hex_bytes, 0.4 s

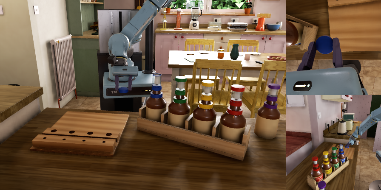R -96 309 919, -1 83 -56, -100 -1 0, 39. Base. Camera 464, 0 35 94, 100 -1 0

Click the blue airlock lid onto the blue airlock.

9F44905918A081E70C942800800800
